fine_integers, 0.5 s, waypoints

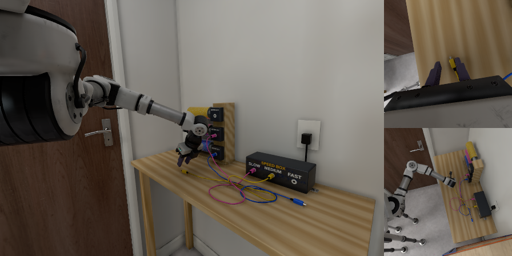R 756 186 57, 12 55 -83, 98 -20 1, 35. Base. Camera 190 -326 345, 77 62 -16, 62 -78 -4
75583,18640,5718,-20871,-17106,-6484,3469,0,0,0

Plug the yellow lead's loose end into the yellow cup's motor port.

76846,18610,4829,-20770,-17126,-6575,3470,2,-2,0
